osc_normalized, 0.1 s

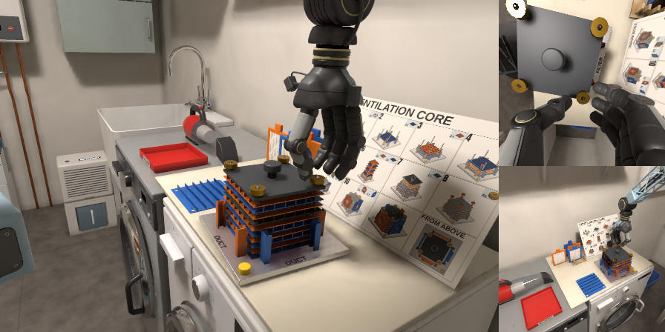R 607 -251 191, 0 0 -100, 96 -27 0, 34, tips 0 -30 176, 30 28 178, 0 28 178, -30 27 178. Base. Camera 92 -519 402, 71 60 -36, 65 -76 3

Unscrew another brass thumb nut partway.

[0.000, 0.001, -0.002, 0.001, 0.001, -0.266, 0.55, 0.000, 0.000, 0.000, 0.000, 0.000, 0.000, 0.000, 0.000, 0.000, 0.000, 0.000, 0.000, 0.000, 0.000, 0.000]
